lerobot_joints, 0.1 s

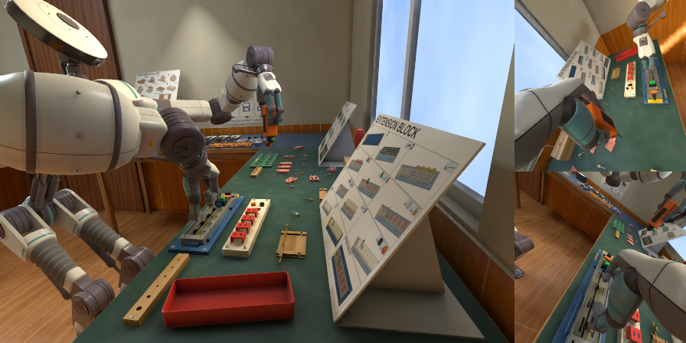R joints -41 129 70 113 122 -48 -49, 631 -87 46, -1 2 -100, -10 99 3, 32, tips 23 22 136, 24 94 137, 9 54 93. L joints 110 64 -49 108 96 -81 -7, 703 288 241, -1 0 -100, -64 77 1, 36, tips 21 -29 153, 30 -85 154, 6 -86 154. Torso joints 277. Base. Camera 975 -629 329, -32 90 -28, 95 32 -6
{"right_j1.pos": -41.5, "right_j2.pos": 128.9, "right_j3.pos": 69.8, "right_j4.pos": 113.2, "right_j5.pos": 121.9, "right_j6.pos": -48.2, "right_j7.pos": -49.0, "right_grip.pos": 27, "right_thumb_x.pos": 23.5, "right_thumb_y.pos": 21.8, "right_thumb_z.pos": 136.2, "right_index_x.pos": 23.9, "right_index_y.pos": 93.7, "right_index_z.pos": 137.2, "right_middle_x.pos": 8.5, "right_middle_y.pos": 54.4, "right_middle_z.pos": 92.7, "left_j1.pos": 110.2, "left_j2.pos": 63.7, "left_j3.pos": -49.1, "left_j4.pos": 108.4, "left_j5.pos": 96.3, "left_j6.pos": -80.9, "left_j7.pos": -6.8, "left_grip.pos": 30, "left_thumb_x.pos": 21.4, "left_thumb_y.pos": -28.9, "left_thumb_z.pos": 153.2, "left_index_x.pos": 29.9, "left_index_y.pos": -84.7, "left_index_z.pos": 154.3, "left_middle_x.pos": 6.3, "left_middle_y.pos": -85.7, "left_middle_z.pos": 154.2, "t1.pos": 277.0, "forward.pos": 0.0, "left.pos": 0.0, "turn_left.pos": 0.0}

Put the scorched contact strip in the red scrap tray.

{"right_j1.pos": -41.9, "right_j2.pos": 129.1, "right_j3.pos": 69.6, "right_j4.pos": 113.1, "right_j5.pos": 121.7, "right_j6.pos": -47.8, "right_j7.pos": -49.0, "right_grip.pos": 27, "right_thumb_x.pos": 24.0, "right_thumb_y.pos": 21.6, "right_thumb_z.pos": 136.6, "right_index_x.pos": 23.8, "right_index_y.pos": 93.5, "right_index_z.pos": 136.7, "right_middle_x.pos": 8.6, "right_middle_y.pos": 54.8, "right_middle_z.pos": 92.2, "left_j1.pos": 110.3, "left_j2.pos": 63.7, "left_j3.pos": -49.1, "left_j4.pos": 108.4, "left_j5.pos": 96.3, "left_j6.pos": -81.0, "left_j7.pos": -6.8, "left_grip.pos": 18, "left_thumb_x.pos": 23.7, "left_thumb_y.pos": -59.9, "left_thumb_z.pos": 144.2, "left_index_x.pos": 29.2, "left_index_y.pos": -65.7, "left_index_z.pos": 149.3, "left_middle_x.pos": 6.7, "left_middle_y.pos": -74.4, "left_middle_z.pos": 150.2, "t1.pos": 277.0, "forward.pos": -0.2, "left.pos": 0.1, "turn_left.pos": 0.0}
